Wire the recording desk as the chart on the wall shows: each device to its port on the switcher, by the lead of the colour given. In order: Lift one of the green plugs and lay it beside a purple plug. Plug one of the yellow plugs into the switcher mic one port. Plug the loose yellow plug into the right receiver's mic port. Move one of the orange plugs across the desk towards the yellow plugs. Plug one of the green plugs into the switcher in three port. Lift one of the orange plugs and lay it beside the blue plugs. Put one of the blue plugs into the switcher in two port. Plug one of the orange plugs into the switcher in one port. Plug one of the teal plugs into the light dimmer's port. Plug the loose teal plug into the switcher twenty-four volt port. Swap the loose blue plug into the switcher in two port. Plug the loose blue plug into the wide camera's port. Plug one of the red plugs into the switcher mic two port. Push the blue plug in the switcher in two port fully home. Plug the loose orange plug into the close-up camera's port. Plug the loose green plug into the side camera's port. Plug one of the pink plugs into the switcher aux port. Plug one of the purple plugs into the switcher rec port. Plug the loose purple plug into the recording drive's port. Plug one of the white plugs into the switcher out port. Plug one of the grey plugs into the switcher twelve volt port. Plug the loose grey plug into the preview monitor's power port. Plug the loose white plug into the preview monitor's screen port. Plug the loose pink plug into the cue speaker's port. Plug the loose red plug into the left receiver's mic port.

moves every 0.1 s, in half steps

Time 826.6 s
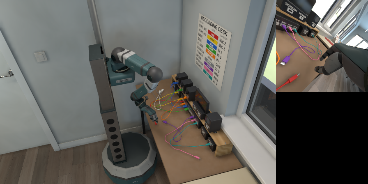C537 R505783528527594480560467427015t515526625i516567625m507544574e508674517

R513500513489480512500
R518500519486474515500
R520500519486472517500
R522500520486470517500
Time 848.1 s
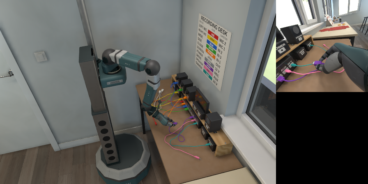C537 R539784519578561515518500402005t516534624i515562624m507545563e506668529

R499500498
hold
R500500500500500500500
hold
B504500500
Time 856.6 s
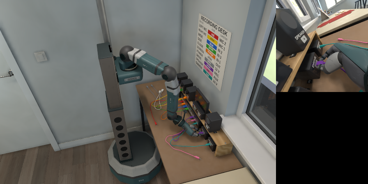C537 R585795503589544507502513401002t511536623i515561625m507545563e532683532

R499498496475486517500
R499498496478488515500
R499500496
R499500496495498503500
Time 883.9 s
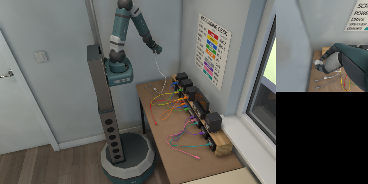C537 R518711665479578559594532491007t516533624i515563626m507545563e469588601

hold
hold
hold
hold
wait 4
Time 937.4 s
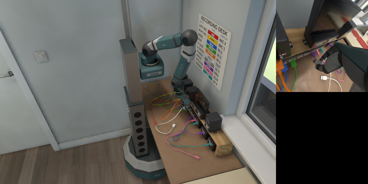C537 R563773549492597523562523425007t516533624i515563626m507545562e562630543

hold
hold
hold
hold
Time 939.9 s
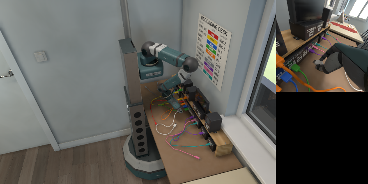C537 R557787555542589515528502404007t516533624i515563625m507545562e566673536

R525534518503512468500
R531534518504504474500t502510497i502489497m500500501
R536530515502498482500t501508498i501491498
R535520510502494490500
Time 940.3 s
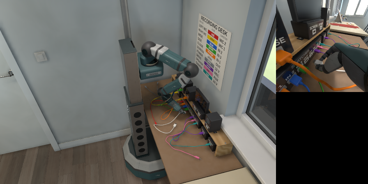C537 R564794559559579515525500403007t516533624i515563625m507545563e570687543

R527510506501494496500
R516502504500496500500
hold
hold
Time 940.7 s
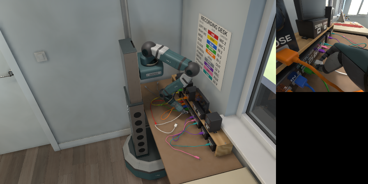C537 R568795560560578517528500404007t516533624i515563626m507545563e572687546

hold
hold
hold
hold
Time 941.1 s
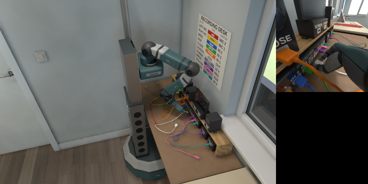C537 R568795560560578517528500404007t516533624i515563626m507545563e572687546

hold
hold
hold
hold
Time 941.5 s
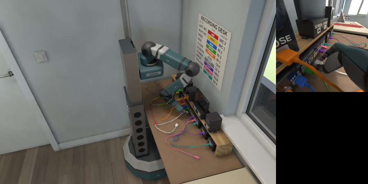C537 R568795560560578517528500404007t516533624i515563626m507545563e572687546

hold
hold
hold
R504500501500500498500
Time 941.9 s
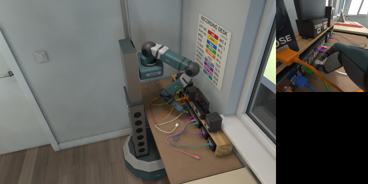C537 R568795560560578517528500404007t516533624i515563626m507545563e572687546

R510500502499500496500
R512502503499498496500
R510502502501498496500
R508500502
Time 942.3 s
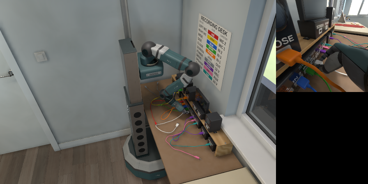C537 R570795560562577518529499404007t516533624i515563626m507545563e573687547

R508500502
R510500502500498500500
R512500501t501509498i501490497
R508500500500498500500t502510497i502488496
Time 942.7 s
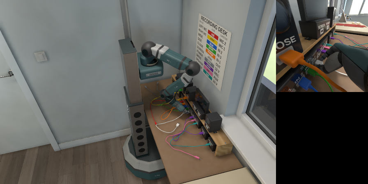C537 R571795560562576519530500404007t515533624i515563626m507545563e573687548

Rt503512496i502487495
Rt503514495i502486495
Rt503516495i502485495
Rt503517495i503484495
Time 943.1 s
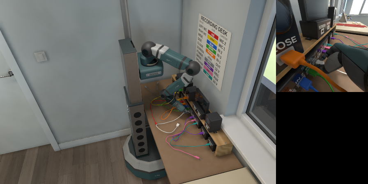C537 R572795561562576519530500405004t515534624i516561624m507545563e574686549

hold
hold
Ri502484494
hold
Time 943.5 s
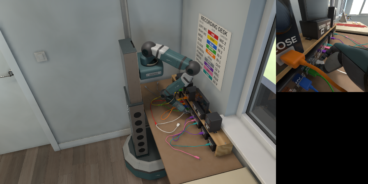C537 R572795561562576519530500405003t515535624i516561625m507545563e574686549

hold
hold
Rt505516494
hold
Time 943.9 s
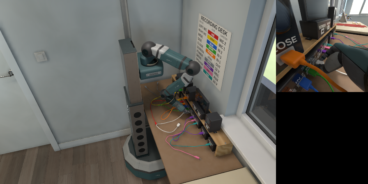C537 R572795561562576519530500405003t515535624i516560625m507545563e574686549

hold
hold
hold
hold
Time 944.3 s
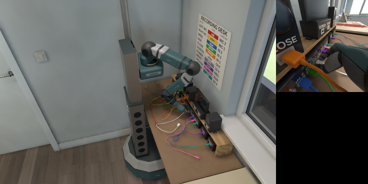C537 R572795561561576519530500405004t516534624i516560625m507545563e574686549

hold
hold
hold
hold
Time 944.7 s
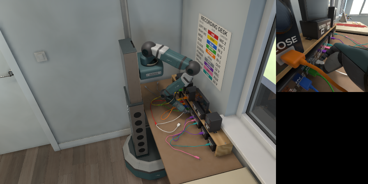C537 R572795561561576519530500405004t516534624i516560625m507545563e574686549

hold
hold
hold
hold
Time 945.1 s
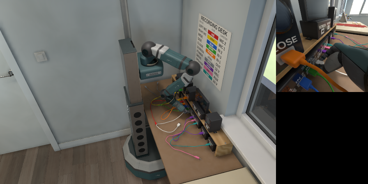C537 R572795561561576519530500405004t516534624i516560625m507545563e574686549

hold
hold
hold
hold
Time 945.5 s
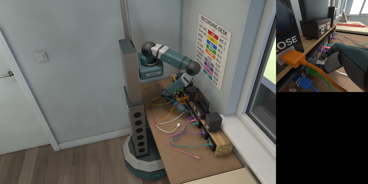C537 R572795561561576519530500405004t516534624i516560625m507545563e574686549

hold
hold
hold
hold
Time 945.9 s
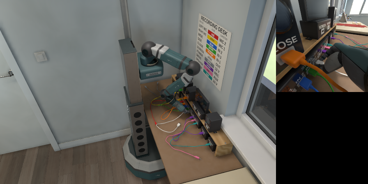C537 R572795561561576519530500405005t515533624i516561625m507545563e574686549

hold
hold
hold
hold
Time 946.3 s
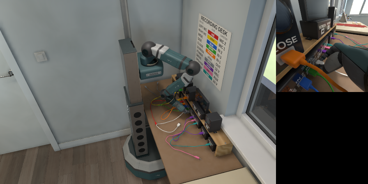C537 R572795561561576519530500405005t515533624i515561625m507545563e574686549

hold
Rt505518494i502485495
hold
hold
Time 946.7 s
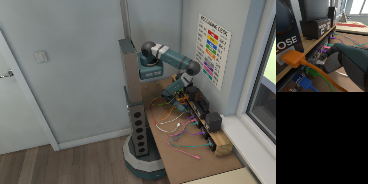C537 R572795561561576519530500405005t516533624i515562625m507545563e574686549

hold
hold
hold
hold
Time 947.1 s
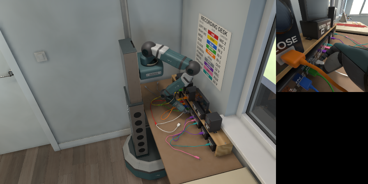C537 R572795561561576519530500405005t516533624i515562625m507545563e574686549

hold
hold
hold
hold
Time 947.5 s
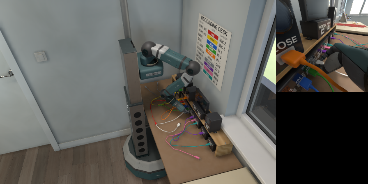C537 R572795561561576519530500405006t516533624i515562625m507545563e574686549

hold
hold
hold
hold
hold
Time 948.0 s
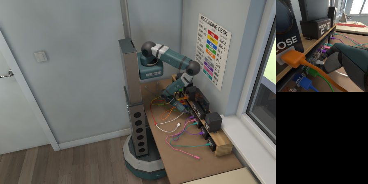C537 R572795561561576519530500405006t516533624i515563626m507545563e574686549

hold
hold
hold
hold
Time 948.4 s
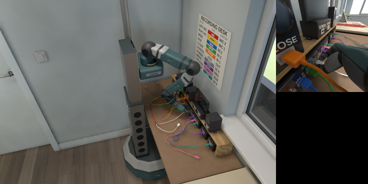C537 R572795561561576519530500405006t516533624i515563626m507545563e574686549

Ri503483493
hold
hold
hold
